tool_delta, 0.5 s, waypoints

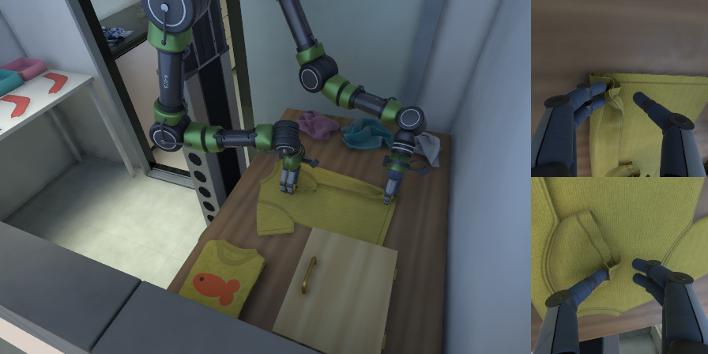R 29 781 765, -7 99 -12, -40 -14 -91, 36, tips 0 -27 145, 12 26 147, -12 26 147. L 332 779 700, -7 99 -12, -48 -14 -87, 38, tips 0 28 146, 12 -27 147, -12 -27 147. Base. Camera 813, -5 69 72, 100 7 0

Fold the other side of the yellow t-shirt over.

R489574507500500500499t500500500i500500500m500500500 L502579506500500500499t500500500i500500500m500500500
